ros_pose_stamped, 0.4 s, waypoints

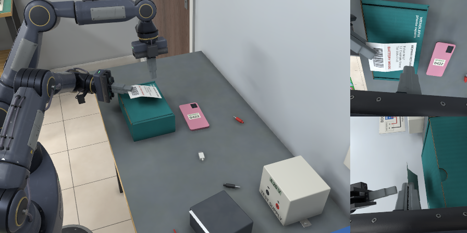R 474 192 125, 81 -59 0, 0 0 -100, 0. L 561 181 174, 0 -17 -98, 100 0 0, 0. Base. Camera 302 -844 810, 24 75 -61, 94 -33 -2
right_pose: {position: {x: 0.4745, y: 0.1924, z: 0.1249}, orientation: {x: -0.322, y: 0.631, z: -0.628, w: 0.322}}
right_gripper: {position: 0.0003}
left_pose: {position: {x: 0.5613, y: 0.1815, z: 0.1745}, orientation: {x: 0.703, y: 0.706, z: -0.061, w: 0.062}}
left_gripper: {position: 0.0000}
base: {forward: 0.0000, left: 0.0000, turn_left: 0.000}

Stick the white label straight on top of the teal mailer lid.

right_pose: {position: {x: 0.4753, y: 0.1915, z: 0.1257}, orientation: {x: -0.321, y: 0.631, z: -0.628, w: 0.323}}
left_pose: {position: {x: 0.5612, y: 0.1809, z: 0.1746}, orientation: {x: 0.703, y: 0.706, z: -0.060, w: 0.062}}
base: {forward: 0.0000, left: -0.0002, turn_left: 0.000}
